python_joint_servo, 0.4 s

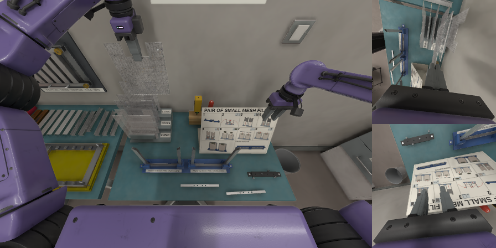R joints 157 56 17 106 -37 -87 49, 470 -375 1011, 0 0 -100, 0 100 0, 31. L joints 125 25 78 59 -17 -132 -6, 583 177 1220, 6 -2 -100, 100 0 6, 1. Torso joints 744. Base. Head 0 55. Camera 122 0 1450, 57 0 -82, 0 -100 0
right.servo_j([2.737, 0.971, 0.292, 1.851, -0.638, -1.512, 0.854])
right.gripper.move(0.031)
left.servo_j([2.176, 0.432, 1.358, 1.037, -0.291, -2.311, -0.109])
left.gripper.move(0.001)
torso.move(0.744)
base.move(0.000, 0.000, 0.000)
head.move(0.001, 0.959)

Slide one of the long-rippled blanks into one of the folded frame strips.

right.servo_j([2.735, 0.972, 0.292, 1.851, -0.640, -1.509, 0.853])
left.servo_j([2.272, 0.403, 1.357, 1.316, -0.209, -2.193, 0.115])
left.gripper.move(0.000)
head.move(0.000, 0.959)
